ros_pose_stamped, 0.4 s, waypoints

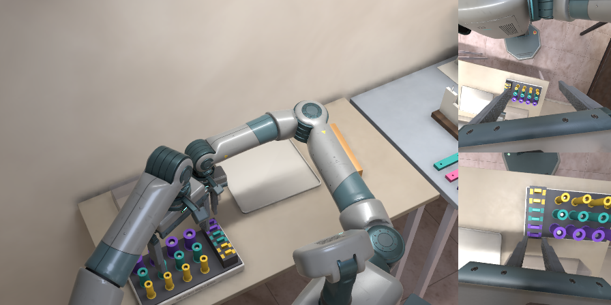R 582 -145 137, 0 0 -100, 43 90 0, 37. L 368 133 488, 0 0 -100, 0 100 0, 128. Base. Camera -198 573 1550, 46 -49 -74, -76 -65 -4
right_pose: {position: {x: 0.5817, y: -0.1453, z: 0.1370}, orientation: {x: 0.221, y: 0.975, z: 0.000, w: 0.001}}
right_gripper: {position: 0.0367}
left_pose: {position: {x: 0.3683, y: 0.1332, z: 0.4884}, orientation: {x: -0.001, y: 1.000, z: -0.001, w: 0.001}}
left_gripper: {position: 0.1280}
base: {forward: 0.0000, left: 0.0000, turn_left: 0.000}

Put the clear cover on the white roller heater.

right_pose: {position: {x: 0.6476, y: -0.1509, z: 0.1494}, orientation: {x: 0.442, y: 0.897, z: -0.001, w: 0.000}}
right_gripper: {position: 0.0417}
left_pose: {position: {x: 0.3693, y: 0.1333, z: 0.4882}, orientation: {x: -0.001, y: 1.000, z: -0.001, w: 0.001}}
base: {forward: -0.0001, left: 0.0000, turn_left: 0.000}
